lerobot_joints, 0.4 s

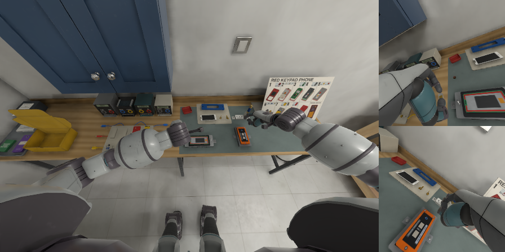R joints 18 65 -30 113 42 -49 31, 566 -383 94, -1 0 -100, 98 17 -1, 0, tips 44 96 117, 40 136 150, 7 50 80. L joints 36 35 -63 126 3 -101 91, 485 66 97, 2 -8 -100, -90 -43 2, 8, tips 24 -37 133, 26 -77 135, 9 -54 88. Torso joints 560. Base. Head 2 56. Camera 111 3 758, 56 2 -83, 3 -100 0
{"right_j1.pos": 17.9, "right_j2.pos": 65.2, "right_j3.pos": -30.2, "right_j4.pos": 112.6, "right_j5.pos": 41.7, "right_j6.pos": -49.4, "right_j7.pos": 31.0, "right_grip.pos": 0, "right_thumb_x.pos": 44.2, "right_thumb_y.pos": 95.9, "right_thumb_z.pos": 116.9, "right_index_x.pos": 40.3, "right_index_y.pos": 136.1, "right_index_z.pos": 149.6, "right_middle_x.pos": 7.3, "right_middle_y.pos": 49.7, "right_middle_z.pos": 80.2, "left_j1.pos": 35.6, "left_j2.pos": 35.1, "left_j3.pos": -62.7, "left_j4.pos": 126.2, "left_j5.pos": 3.5, "left_j6.pos": -101.3, "left_j7.pos": 90.9, "left_grip.pos": 7, "left_thumb_x.pos": 24.0, "left_thumb_y.pos": -37.4, "left_thumb_z.pos": 133.3, "left_index_x.pos": 26.3, "left_index_y.pos": -77.2, "left_index_z.pos": 135.3, "left_middle_x.pos": 8.6, "left_middle_y.pos": -54.3, "left_middle_z.pos": 87.9, "t1.pos": 559.8, "forward.pos": 0.0, "left.pos": 0.0, "turn_left.pos": 0.0, "pan.pos": 2.0, "tilt.pos": 56.0}

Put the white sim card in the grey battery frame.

{"right_j1.pos": 17.9, "right_j2.pos": 65.3, "right_j3.pos": -30.2, "right_j4.pos": 112.6, "right_j5.pos": 41.7, "right_j6.pos": -49.3, "right_j7.pos": 31.0, "right_grip.pos": 0, "right_thumb_x.pos": 44.2, "right_thumb_y.pos": 95.8, "right_thumb_z.pos": 116.9, "right_index_x.pos": 40.5, "right_index_y.pos": 135.2, "right_index_z.pos": 149.8, "right_middle_x.pos": 7.3, "right_middle_y.pos": 49.7, "right_middle_z.pos": 80.1, "left_j1.pos": 35.6, "left_j2.pos": 35.0, "left_j3.pos": -62.7, "left_j4.pos": 126.2, "left_j5.pos": 3.4, "left_j6.pos": -101.4, "left_j7.pos": 90.8, "left_grip.pos": 4, "left_thumb_x.pos": 24.1, "left_thumb_y.pos": -38.4, "left_thumb_z.pos": 132.3, "left_index_x.pos": 26.2, "left_index_y.pos": -75.5, "left_index_z.pos": 134.3, "left_middle_x.pos": 8.6, "left_middle_y.pos": -54.3, "left_middle_z.pos": 87.9, "t1.pos": 559.8, "forward.pos": 17.4, "left.pos": -58.8, "turn_left.pos": -2.1, "pan.pos": 1.8, "tilt.pos": 56.0}
